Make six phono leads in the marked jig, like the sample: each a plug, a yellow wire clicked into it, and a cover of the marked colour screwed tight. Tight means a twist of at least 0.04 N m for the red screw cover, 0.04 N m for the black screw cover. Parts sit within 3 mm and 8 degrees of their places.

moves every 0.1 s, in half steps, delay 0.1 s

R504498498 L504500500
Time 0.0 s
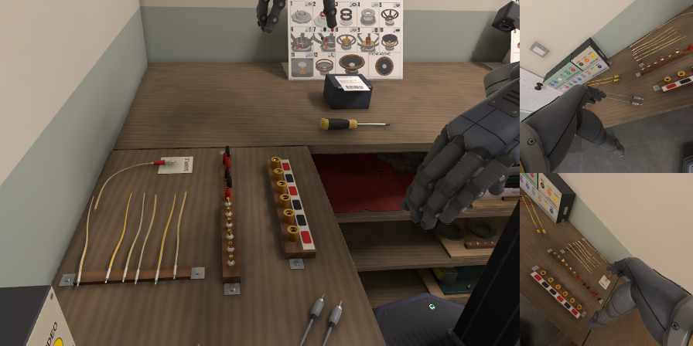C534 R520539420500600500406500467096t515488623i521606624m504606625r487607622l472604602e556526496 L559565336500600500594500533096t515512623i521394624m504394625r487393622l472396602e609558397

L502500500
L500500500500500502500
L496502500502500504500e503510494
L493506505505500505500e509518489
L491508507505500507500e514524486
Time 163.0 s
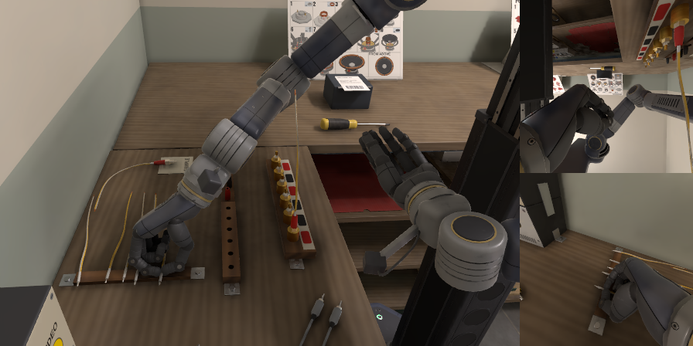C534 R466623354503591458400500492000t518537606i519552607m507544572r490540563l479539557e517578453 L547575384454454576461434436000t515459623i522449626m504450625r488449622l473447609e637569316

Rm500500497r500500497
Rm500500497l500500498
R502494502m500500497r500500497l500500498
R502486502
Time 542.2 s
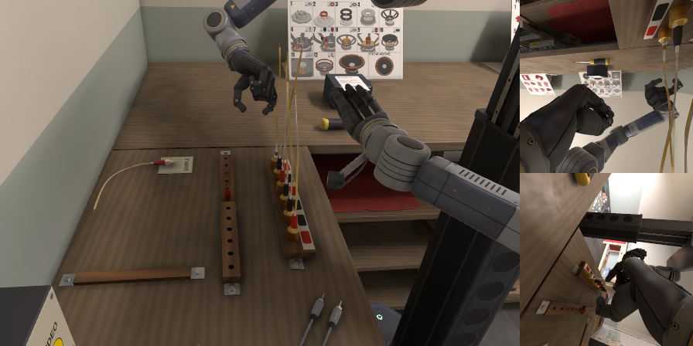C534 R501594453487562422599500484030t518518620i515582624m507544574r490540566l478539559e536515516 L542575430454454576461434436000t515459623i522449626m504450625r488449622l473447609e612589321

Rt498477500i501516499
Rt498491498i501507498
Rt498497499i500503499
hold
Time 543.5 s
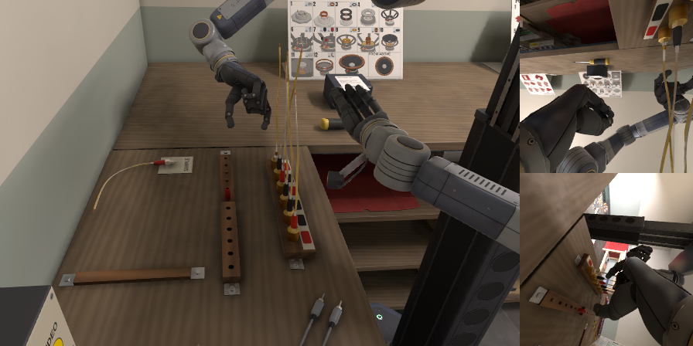C534 R497598442496562421600500495034t515515624i515584625m507544574r490540566l478539559e525520510 L542575430454454576461434436000t515459623i522449626m504450625r488449622l473447609e612589321

R485518445500490500500t500508500i500488500
R483518446500488500500t500508500i500488500
R483518446500488502500t500502499i500496499
R485516447500490502500t501516496i502483495m500500498r500500498l501500499
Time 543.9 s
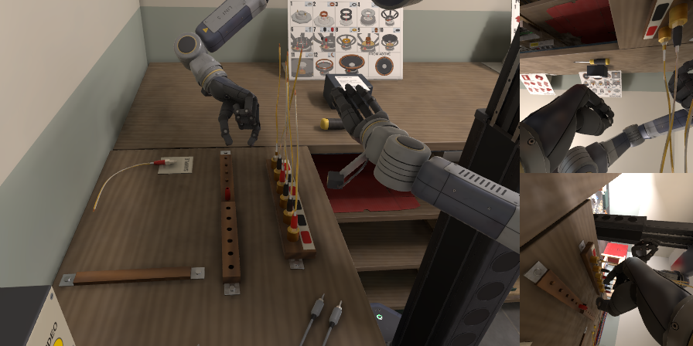C534 R494603430503562421600499503016t515525624i515568626m507544574r490540566l478539559e516525502 L542575430454454576461434436000t515459623i522449626m504450625r488449622l473447609e612589321

R488516449500490500500t500501500i500499500m499500501r500501500l501500500
R488516451500490500500t501512497i502488497m499500499r500500499l500500499
R486514455500490502500t499496502i498506502m500500501r500500501l500500501
R487512461500490502500t500507498i500494498m500500499r500500499l501500500
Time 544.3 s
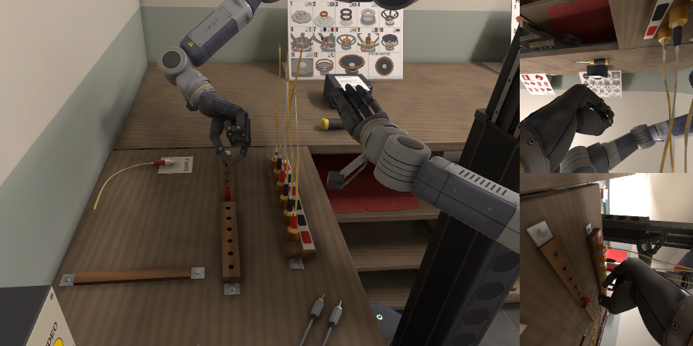C534 R490607419509561422599500512003t516533623i517559624m506544574r490540565l479539559e508530492 L542575430454454576461434436000t515459623i522449626m504450625r488449622l473447609e612589321

R492510469500492500500t499494502i498507502m500500501r500500501l500500501
R495508474500494500500
R498504486500496500500
hold
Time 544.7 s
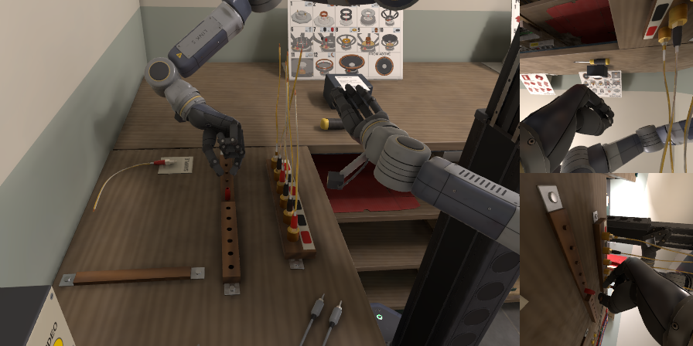C534 R488609412514562422598500518006t515532624i515562625m506544574r490540566l478539559e503533484 L542575430454454576461434436000t515459623i522449626m504450625r488449622l473447609e612589321

R502498500
hold
hold
R501504496
R503510492500500502500e492502487
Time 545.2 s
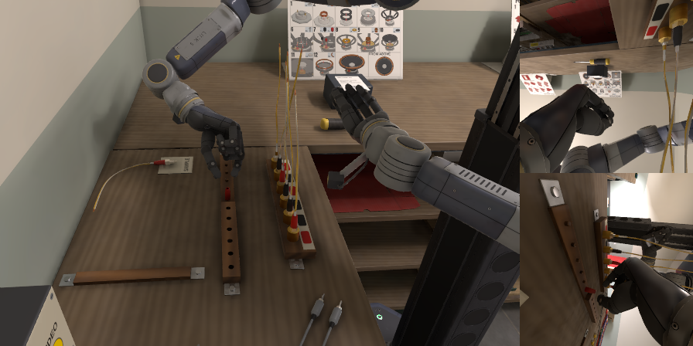C534 R488609411515561423598500519009t515530624i515563625m506544574r490540566l478539560e503534483 L542575430454454576461434436000t515459623i522449626m504450625r488449622l473447609e612589321

R504518487
R506524483
R506524483
R504520487
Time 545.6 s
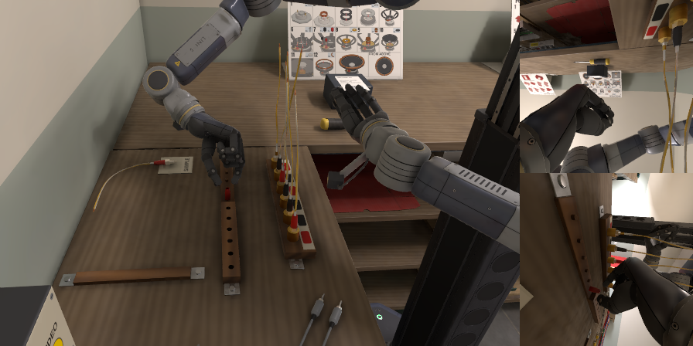C534 R488613409515562423598500519009t515530624i515563625m506544574r490540566l478539560e502535480 L542575430454454576461434436000t515459623i522449626m504450625r488449622l473447609e612589321

R503514492
R503508494
hold
hold
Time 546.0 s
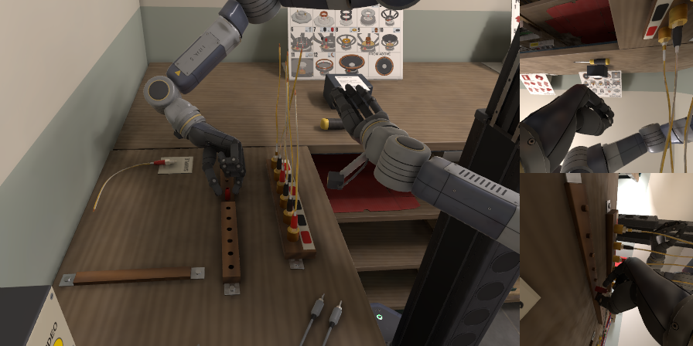C534 R489617407515562423598500519009t515530624i515563625m506544574r490540566l478539560e501538478 L542575430454454576461434436000t515459623i522449626m504450625r488449622l473447609e612589321

hold
Rt500506500i500496500
hold
Rt500505500i500496500
Rt500505500i500496500
